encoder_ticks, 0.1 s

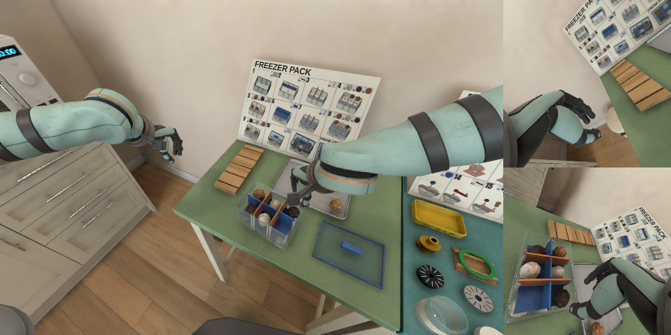R joints 126 47 -114 124 -129 54 -101, 432 -33 115, -8 -3 -100, 92 38 -8, 25, tips 12 13 105, 13 65 105, 5 37 61. L joints 65 92 -51 125 88 -76 79, 483 302 152, 1 0 -100, -100 1 -1, 18, tips 12 -24 105, 20 -54 105, 6 -55 105. Torso joints 235. Base. Camera 148 18 500, 68 15 -72, 19 -98 -3
3480,2586,754,3459,576,2667,900,25,12,13,105,13,65,105,5,37,61,2782,3091,1462,3469,3050,1186,2949,18,12,-24,105,20,-54,105,6,-55,105,235,0,0,2048

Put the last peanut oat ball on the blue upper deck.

3452,2655,713,3450,567,2615,842,25,13,13,105,13,65,105,5,37,62,2782,3092,1462,3469,3050,1187,2948,18,12,-24,105,20,-54,105,6,-55,105,235,0,0,2048
